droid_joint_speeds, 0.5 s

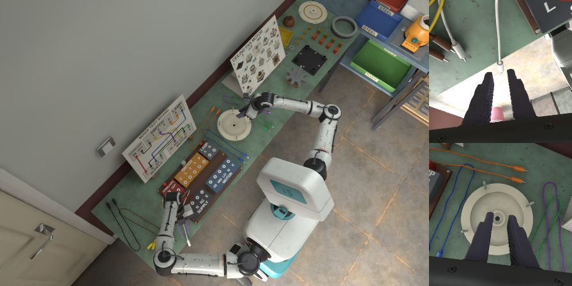R joints 64 74 -65 105 77 -68 16, 521 -378 170, 41 11 -91, 26 -97 0, 23. L joints 87 42 -111 97 99 -94 26, 345 273 70, -45 23 -86, -46 -89 1, 23. Torso joints 388. Base. Camera 138 430 1825, 21 -33 -92, -77 -63 5

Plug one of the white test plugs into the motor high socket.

[0.00, 0.00, 0.00, 0.00, 0.00, 0.01, 0.00, 0.82, -0.16, -0.06, -0.13, -0.07, -0.09, 0.11, -0.04, 0.82, 0.002, 0.000, 0.000, 0.000]
